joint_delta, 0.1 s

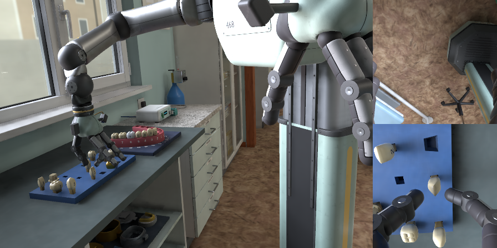R joints 82 51 -103 99 -72 -8 3, 497 -296 76, 0 0 -100, -70 72 0, 23, tips 0 -22 144, 23 100 132, 0 19 145, -23 102 130. L joints 2 129 -9 131 -58 25 -136, 353 434 312, 0 0 -100, 0 -100 0, 126, tips 0 76 145, 23 -74 147, 0 -74 147, -23 -74 147. Torso joints 785. Base. Camera 613 668 403, -41 -88 -24, -90 43 -7

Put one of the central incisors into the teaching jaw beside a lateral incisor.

R483494496485518491489494t500504499i500501499m500495499r500498501 B500500500
